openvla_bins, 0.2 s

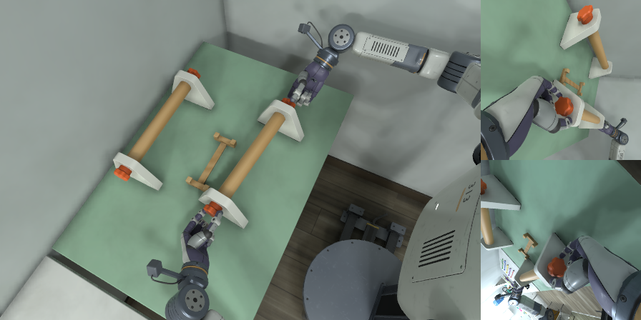R 140 -163 918, -52 78 -34, -22 26 94, 31, tips 15 14 124, 15 78 125, 7 43 70, -10 40 61, -22 40 55. L -71 131 789, 53 -77 34, 56 3 -82, 31, tips 15 -15 124, 15 -79 126, 7 -43 70, -10 -40 62, -22 -40 55. Base. Camera 1653, -5 -43 -90

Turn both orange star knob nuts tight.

128 128 128 173 60 157 82 128 129 128 128 128 128 128 129 129 128 128 129 128 128 129 128 129 128 82 196 99 82 128 128 128 128 128 128 128 128 131 128 128 129 129 128 132 128 128 128
